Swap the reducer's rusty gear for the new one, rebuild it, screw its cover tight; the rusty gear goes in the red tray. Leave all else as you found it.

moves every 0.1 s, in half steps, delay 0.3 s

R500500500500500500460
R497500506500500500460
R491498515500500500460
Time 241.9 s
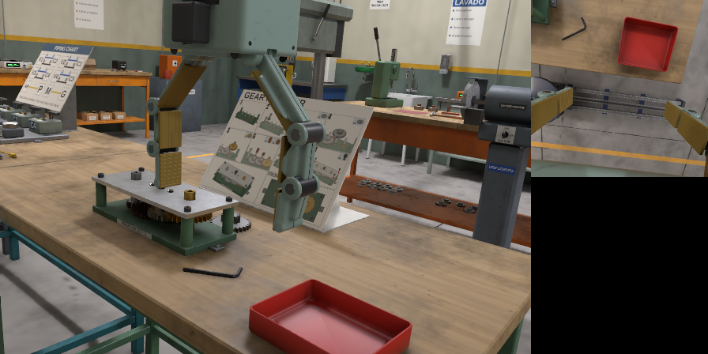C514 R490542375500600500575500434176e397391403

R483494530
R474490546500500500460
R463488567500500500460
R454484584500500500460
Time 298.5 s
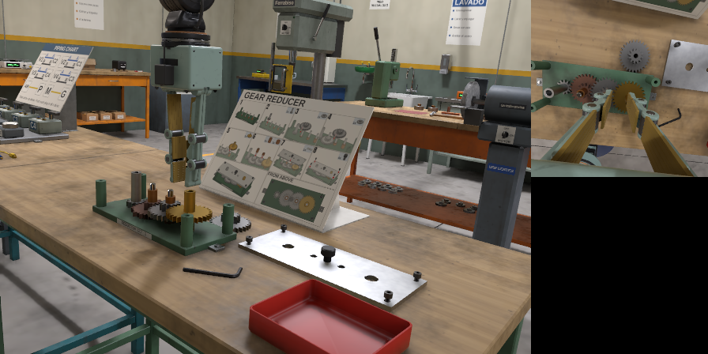C514 R460559481502600500575498434033e397383439

R498538500
R502544500
R502536500
R500524500
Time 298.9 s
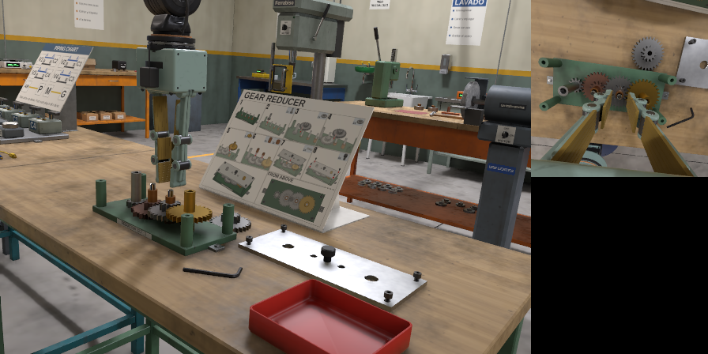C514 R456563483501600500575499434033e399385442

R500510500
hold
hold
R498500500500500500467
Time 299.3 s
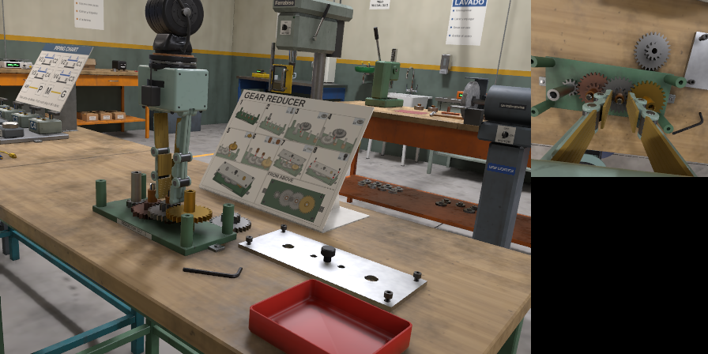C514 R456570483500600500575500434033e403388444

hold
hold
hold
hold
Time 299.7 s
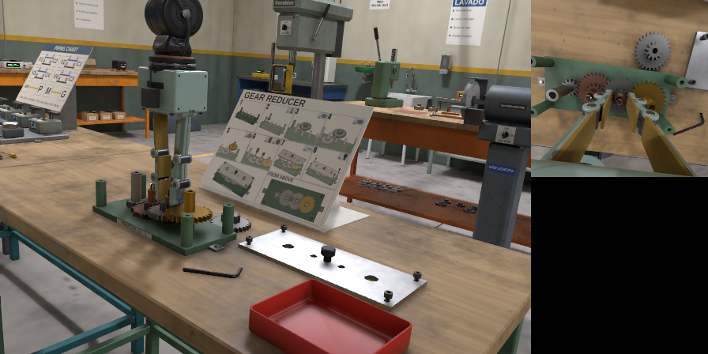C514 R456570483500600500575500434030e403388444

hold
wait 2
R500484500
R500466500
R500442500
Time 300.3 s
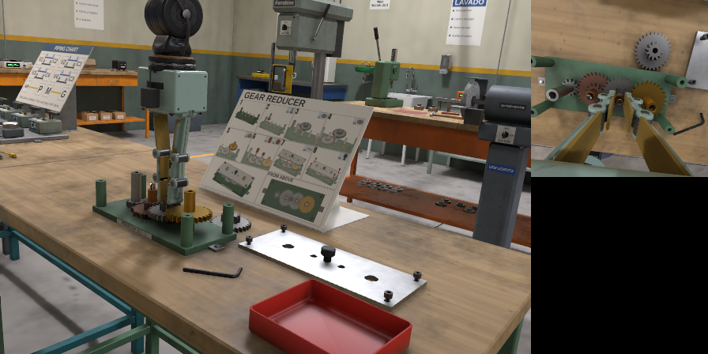C514 R456570483500600500575500434019e403388444

R498434500
R487450490
R475478478
R458498459
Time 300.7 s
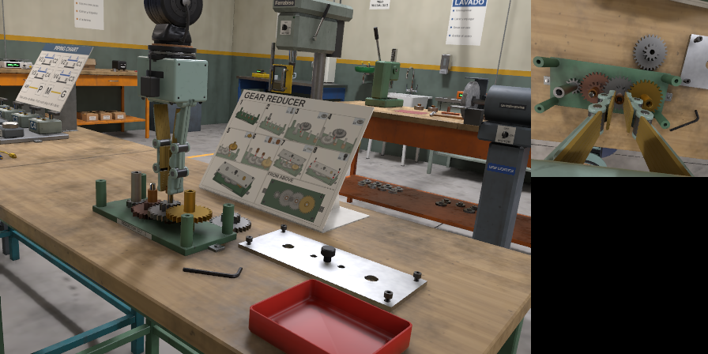C514 R456561483501600500575500434019e396383439

R442504444
R435506439
R437508441
R451514453
